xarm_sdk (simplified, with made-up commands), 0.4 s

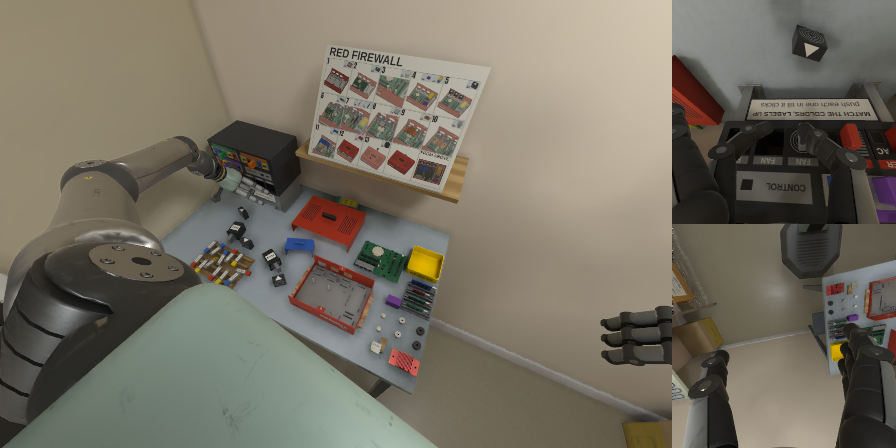R 385 -270 1329, -1 0 -100, 0 100 0, 126, tips 0 -75 145, 23 74 147, 0 74 147, -23 74 147. L 528 744 1002, 53 1 -85, -2 100 0, 28, tips 0 25 146, 23 -103 129, 0 -21 146, -23 -102 129. Base. Camera 117 45 1653, 53 36 -76, 56 -83 0
right.set_servo_cartesian([385.0, -270.3, 1328.8, -180.0, -0.3, 180.0])
right.set_gripper_position(850)
right.move_thumb(0.0, -75.3, 145.1)
right.move_index(23.0, 73.6, 146.7)
right.move_middle(0.0, 73.6, 146.7)
right.move_ring(-23.0, 73.6, 146.7)
left.set_servo_cartesian([527.9, 743.6, 1001.7, 179.9, 31.9, -179.2])
left.set_gripper_position(188)
left.move_thumb(0.0, 25.1, 145.9)
left.move_index(23.0, -103.0, 128.6)
left.move_middle(0.0, -20.5, 146.2)
left.move_ring(-23.0, -102.2, 129.1)
base.move(0.0, 0.0, 0.0)

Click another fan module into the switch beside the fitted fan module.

right.set_servo_cartesian([382.7, -270.3, 1329.5, -180.0, -0.3, 180.0])
left.set_servo_cartesian([444.9, 725.5, 990.3, 184.2, 33.3, -174.9])
left.set_gripper_position(175)
left.move_thumb(0.0, 22.4, 145.1)
left.move_index(23.0, -103.1, 128.5)
left.move_middle(0.0, -20.9, 146.2)
left.move_ring(-23.0, -101.9, 129.7)
base.move(0.2, 0.1, 0.1)
